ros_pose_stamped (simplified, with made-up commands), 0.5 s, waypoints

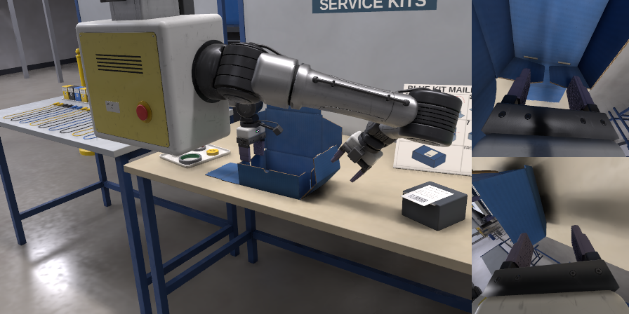R 466 -244 913, -1 63 -78, 0 -78 -63, 68. L 479 114 887, -1 0 -100, -100 -1 1, 65. Base. Camera -694 -838 1416, 71 62 -33, 64 -77 -7
right_pose: {position: {x: 0.4660, y: -0.2444, z: 0.9133}, orientation: {x: -0.943, y: -0.003, z: 0.002, w: 0.334}}
right_gripper: {position: 0.0678}
left_pose: {position: {x: 0.4794, y: 0.1140, z: 0.8873}, orientation: {x: 0.710, y: -0.704, z: -0.005, w: 0.004}}
left_gripper: {position: 0.0649}
base: {forward: 0.0000, left: 0.0000, turn_left: 0.000}

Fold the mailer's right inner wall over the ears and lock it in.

right_pose: {position: {x: 0.4853, y: -0.2364, z: 0.8930}, orientation: {x: -0.924, y: -0.001, z: 0.000, w: 0.382}}
left_pose: {position: {x: 0.4783, y: 0.1150, z: 0.8774}, orientation: {x: 0.710, y: -0.704, z: -0.006, w: 0.009}}
left_gripper: {position: 0.0661}
